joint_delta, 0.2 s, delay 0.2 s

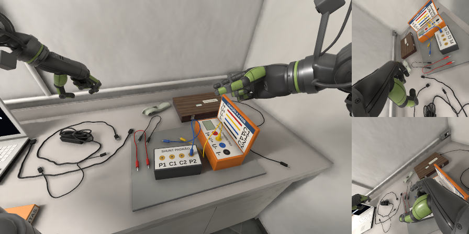R joints 79 31 -43 111 -97 73 -78, 440 31 1278, -23 89 -39, 94 11 -31, 51, tips 15 1 125, 15 90 126, 7 43 74, -10 40 66, -21 39 59. L joints 83 89 -44 104 -77 92 157, 376 443 1210, 8 19 -98, -78 62 6, 23, tips 17 -20 107, 17 -73 108, 6 -44 74, -10 -41 66, -22 -39 60. Torso joints 460. Base. Camera 103 30 1440, 74 26 -63, 33 -94 0

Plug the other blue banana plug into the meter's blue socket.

R509419404434407488429474t501522499i502478491m500500497r500500497l500500498 L500500500500500500501499t499500500i500500500m500500500r500500499l500500500 B500500500
